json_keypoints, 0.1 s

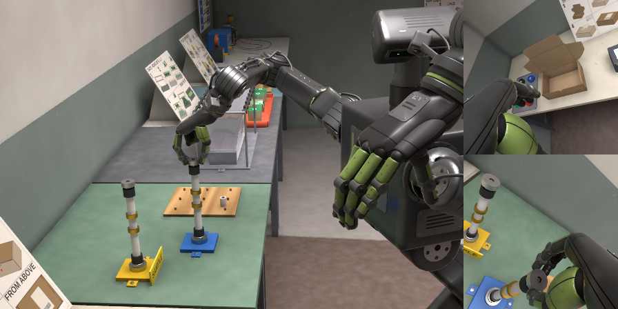R 410 -322 246, 0 0 -100, 87 -49 0, 24, tips 15 27 124, 24 66 125, 6 67 125, -10 43 56, -22 42 51. L 327 462 457, 0 0 -100, -100 0 0, 96, tips 15 12 123, 21 -106 124, 4 -106 125, -13 -107 122, -28 -104 102. Base. Camera 657 1010 757, -24 -91 -35, -96 27 -5
{"right": {"points": [409.8, -321.7, 365.7, 390.4, -311.4, 245.7, 428.8, -332.8, 245.7], "thumb": [15.2, 27.5, 124.0], "index": [24.0, 66.3, 124.9], "middle": [5.9, 66.6, 124.9], "ring": [-9.9, 43.0, 56.2], "little": [-21.8, 41.8, 51.1]}, "left": {"points": [326.7, 461.9, 576.7, 268.7, 461.7, 456.7, 384.7, 461.7, 456.6], "thumb": [15.0, 12.0, 123.1], "index": [21.1, -105.7, 124.2], "middle": [4.0, -106.2, 125.3], "ring": [-12.6, -106.9, 121.5], "little": [-28.2, -104.4, 102.2]}, "base": [0.0, 0.0, 0.000]}

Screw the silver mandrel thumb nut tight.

{"right": {"points": [410.5, -323.5, 365.4, 397.1, -316.4, 245.5, 422.9, -329.6, 245.3], "thumb": [15.2, 41.5, 120.0], "index": [23.0, 60.3, 122.9], "middle": [5.9, 61.1, 122.9], "ring": [-10.1, 42.9, 56.0], "little": [-21.2, 41.0, 51.6]}, "left": {"points": [326.7, 461.9, 576.6, 268.6, 461.8, 456.7, 384.6, 461.8, 456.6]}, "base": [0.0, 0.1, 0.000]}
